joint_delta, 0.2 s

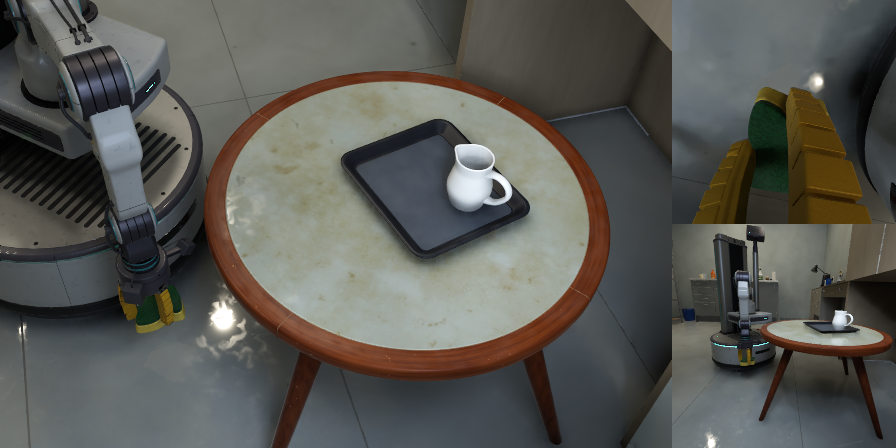R joints 33 71 110 -2 67, 361 -196 175, 0 0 -100, -98 18 0, 52. Torso joints 12. Camera 1043 -841 1438, -29 59 -75, 88 47 3

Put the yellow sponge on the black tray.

R501457514531499496
